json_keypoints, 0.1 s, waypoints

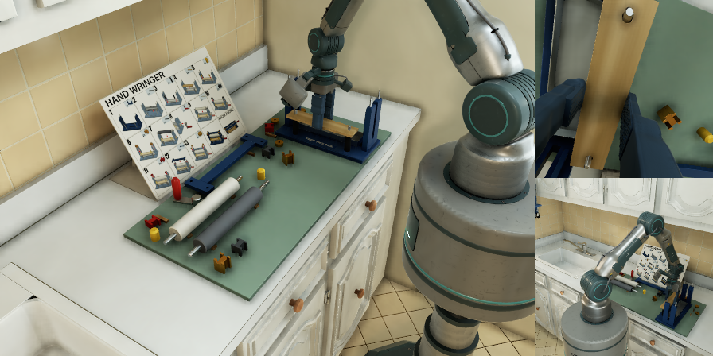R 435 -343 100, 3 8 -100, 36 93 8, 46. Base. Camera 290 936 852, 18 -78 -60, -98 -22 -2
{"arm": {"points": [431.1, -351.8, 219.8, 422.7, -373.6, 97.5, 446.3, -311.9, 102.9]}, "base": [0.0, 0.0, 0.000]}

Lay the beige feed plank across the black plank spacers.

{"arm": {"points": [430.6, -353.2, 219.6, 421.2, -377.8, 96.6, 447.8, -307.6, 103.6]}, "base": [0.2, 0.0, 0.000]}
